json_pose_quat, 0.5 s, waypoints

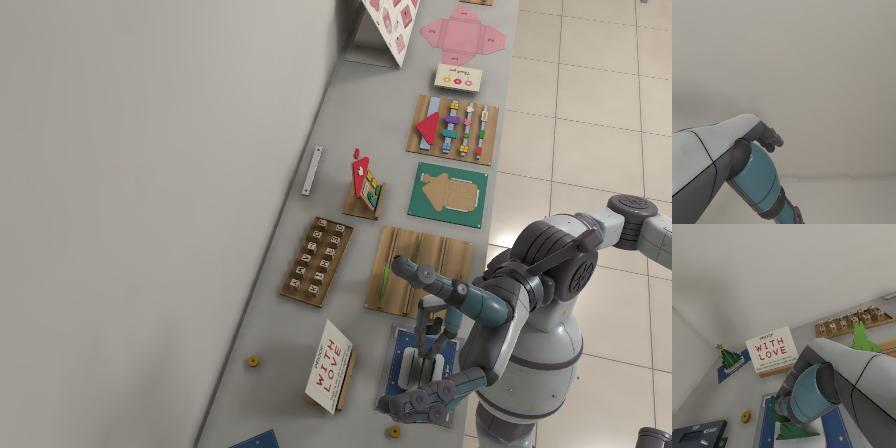R 783 76 103, -6 80 -59, 99 0 -10, 0, tips 21 49 153, 25 65 155, 9 56 79. L 785 331 736, 80 46 39, 36 -89 30, 119, tips 21 14 152, 30 -130 154, 6 -130 154. Base. Camera 734 575 1314, 26 -49 -83, -90 -44 -2
{"right": {"position": [0.783, 0.076, 0.103], "rotation": [0.349, -0.649, -0.613, -0.286], "gripper": 0.000, "thumb": [0.021, 0.049, 0.153], "index": [0.025, 0.065, 0.155], "middle": [0.009, 0.056, 0.079]}, "left": {"position": [0.785, 0.331, 0.736], "rotation": [0.079, -0.502, -0.226, -0.831], "gripper": 0.119, "thumb": [0.021, 0.014, 0.152], "index": [0.030, -0.130, 0.154], "middle": [0.006, -0.130, 0.154]}, "base": [0.000, 0.000, 0.000]}

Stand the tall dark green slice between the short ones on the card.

{"right": {"position": [0.783, 0.077, 0.098], "rotation": [0.345, -0.650, -0.613, -0.285], "thumb": [0.023, 0.062, 0.148], "index": [0.027, 0.052, 0.150]}, "left": {"thumb": [0.021, 0.013, 0.152]}}
